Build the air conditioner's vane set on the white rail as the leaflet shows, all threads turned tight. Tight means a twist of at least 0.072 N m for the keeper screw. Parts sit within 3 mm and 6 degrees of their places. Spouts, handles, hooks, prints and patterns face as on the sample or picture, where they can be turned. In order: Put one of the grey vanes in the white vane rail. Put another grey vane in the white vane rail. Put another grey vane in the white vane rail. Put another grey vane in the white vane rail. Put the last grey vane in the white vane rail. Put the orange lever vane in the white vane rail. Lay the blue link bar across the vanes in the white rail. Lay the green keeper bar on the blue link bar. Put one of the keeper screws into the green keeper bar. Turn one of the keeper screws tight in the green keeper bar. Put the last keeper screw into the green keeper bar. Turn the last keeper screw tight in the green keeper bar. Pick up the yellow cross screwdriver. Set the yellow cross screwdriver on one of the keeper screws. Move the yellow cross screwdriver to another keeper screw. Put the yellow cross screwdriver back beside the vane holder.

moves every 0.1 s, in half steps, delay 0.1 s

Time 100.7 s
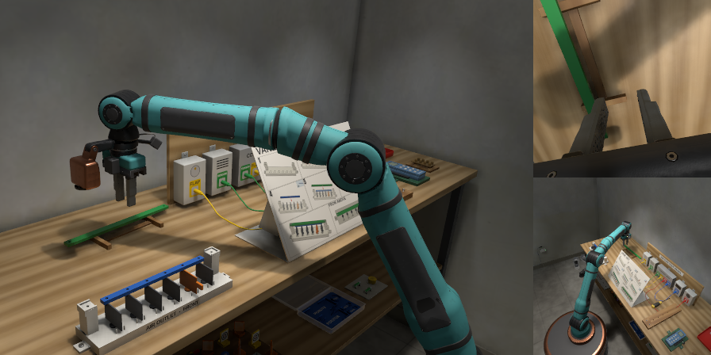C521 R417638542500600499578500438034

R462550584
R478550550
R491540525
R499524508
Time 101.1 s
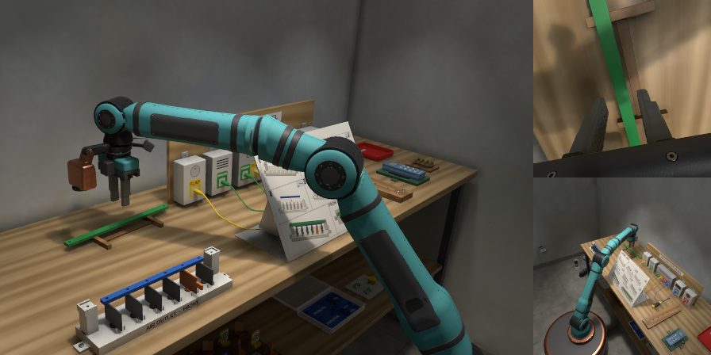C521 R410646557500600499579500439034

hold
hold
R502496499
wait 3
R503506500
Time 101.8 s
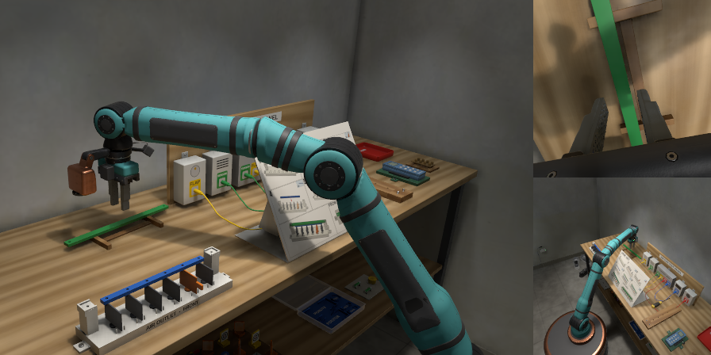C521 R409649557500600500579500439034

R503520500
R502538499
R502548499
R502552499
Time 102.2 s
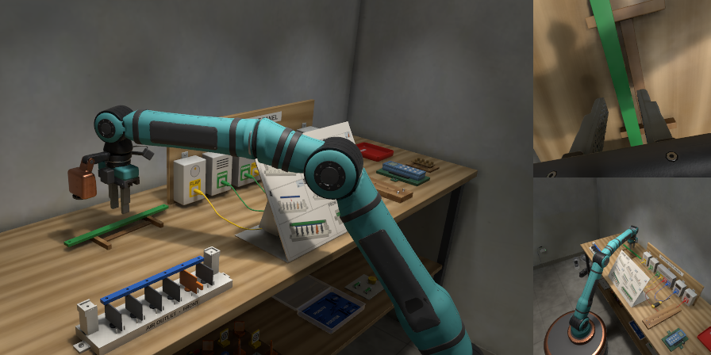C521 R409652557500600500579500439034

R503548500
R503536500
R503522500
R503510500
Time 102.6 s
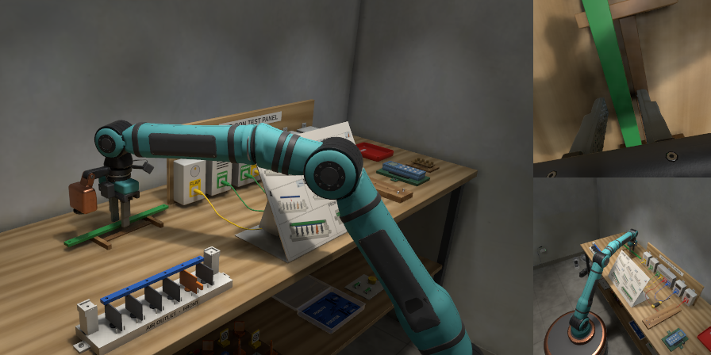C521 R409662557500600500579500439034

hold
hold
R503496500500500500466
hold
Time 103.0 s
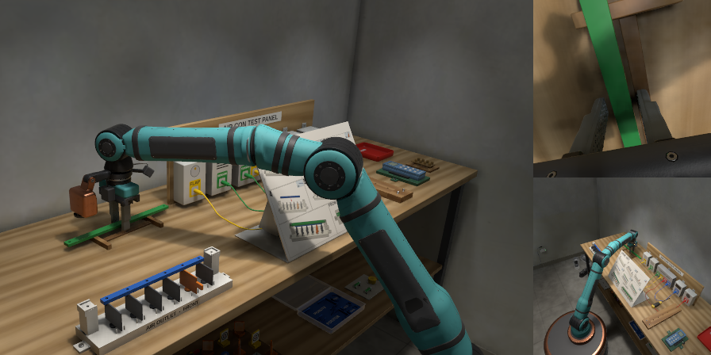C521 R409663557500600500579500439034

hold
hold
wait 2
R502480499
R502460499
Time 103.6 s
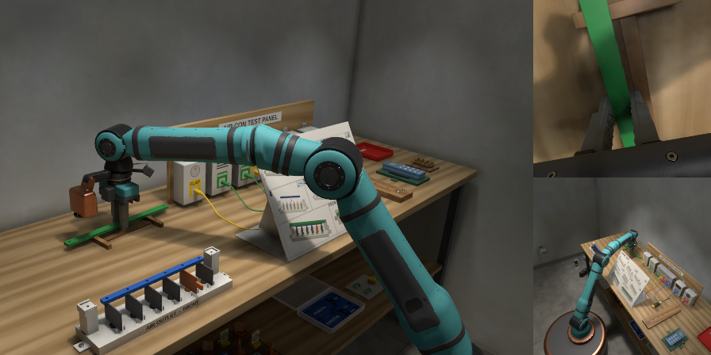C521 R409663557500600500579500439019

R502428499
R504404499
R508388491
R516388475
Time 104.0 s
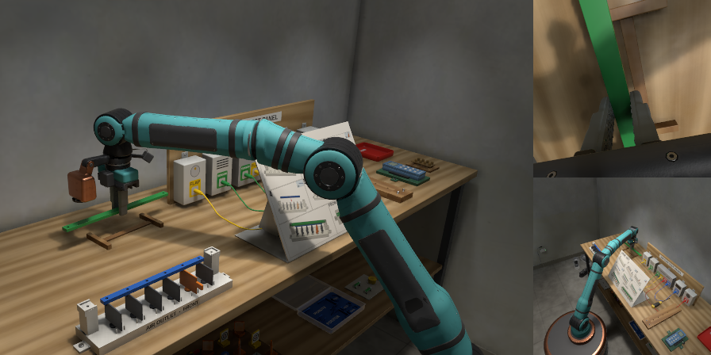C521 R409651557500600500579500439019

R532414437
R552446401500502500500
R566472373500504500500
R571486363500504500500
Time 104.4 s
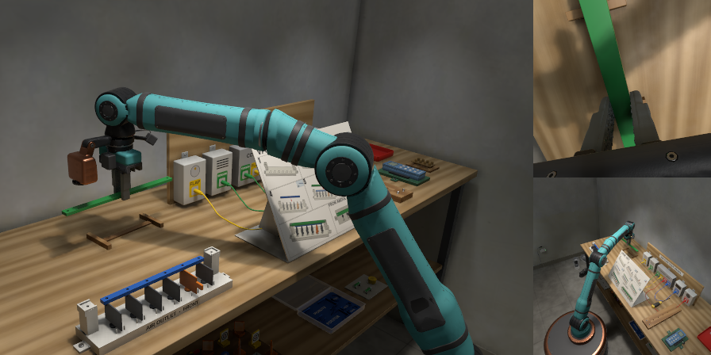C521 R415637545500600500579500438019

R571494362500504500500
R572498360
R572496361498504501500
R572496361497504500500
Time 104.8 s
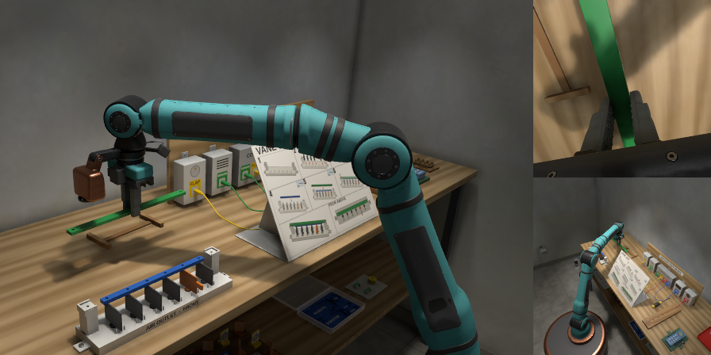C521 R428636520500600501577501436019

R572496362497504500500
R571496361499504498500
R570496364500504500500
R568500370500504500500
